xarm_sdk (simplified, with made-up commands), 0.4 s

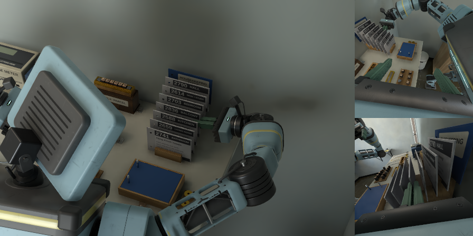R 608 -322 111, 17 95 -25, 98 -18 -1, 3. L 365 61 255, -2 -84 -54, -98 11 -14, 110. Base. Camera -530 -492 1295, 69 14 -71, 20 -98 0
right.set_servo_cartesian([607.9, -322.2, 110.8, -178.1, -75.7, 77.8])
right.set_gripper_position(21)
left.set_servo_cartesian([365.2, 61.2, 255.2, -165.3, -55.7, -108.7])
left.set_gripper_position(850)
base.move(0.0, 0.0, 0.0)

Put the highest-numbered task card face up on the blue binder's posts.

right.set_servo_cartesian([607.8, -322.6, 116.9, -177.7, -75.7, 77.5])
right.set_gripper_position(2)
left.set_servo_cartesian([365.1, 61.2, 255.1, -165.3, -55.7, -108.7])
